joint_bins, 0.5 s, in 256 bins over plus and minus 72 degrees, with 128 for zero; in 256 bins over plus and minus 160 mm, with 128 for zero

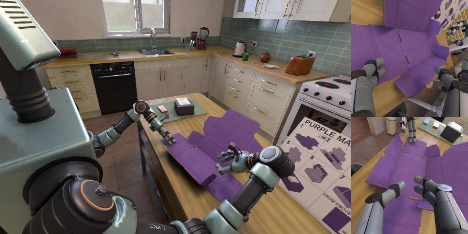R joints 37 15 87 69 -113 6, 557 -155 963, -1 75 -66, 93 25 26, 17, tips 0 -17 145, 12 17 147, -12 17 147. L joints 11 14 115 61 -91 99, 505 114 911, 31 -74 -59, -36 -67 65, 105, tips 0 62 146, 12 -61 147, -12 -60 147. Torso joints 644. Base. Camera 114 -441 1473, 50 69 -52, 82 -58 3

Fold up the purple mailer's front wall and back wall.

123 101 126 95 129 119 34 128 128 128 128 128 128 128 128 128 128 128 128 128 128 128 221 128 128 128 128 128 128 128 127 128 128 128 128 128
